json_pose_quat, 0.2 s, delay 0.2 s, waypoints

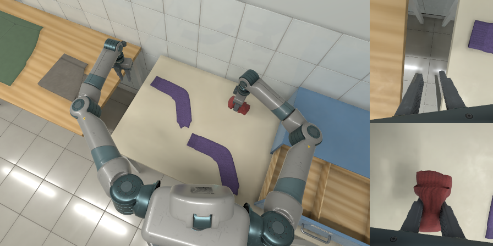R 678 -99 112, 0 0 -100, -96 28 0, 30. L 700 552 113, 0 0 -100, 9 -100 0, 36. Base. Camera 24 33 1264, 39 10 -92, 24 -97 0
{"right": {"position": [0.678, -0.099, 0.112], "rotation": [0.000, 0.601, -0.799, 0.001], "gripper": 0.030}, "left": {"position": [0.700, 0.552, 0.113], "rotation": [0.001, -0.999, -0.046, 0.001], "gripper": 0.036}, "base": [0.000, 0.000, 0.000]}

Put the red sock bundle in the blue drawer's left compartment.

{"right": {"rotation": [-0.002, 0.601, -0.799, 0.002], "gripper": 0.029}, "left": {"position": [0.701, 0.553, 0.112], "rotation": [0.000, -0.999, -0.045, -0.001]}, "base": [-0.013, 0.023, -0.057]}
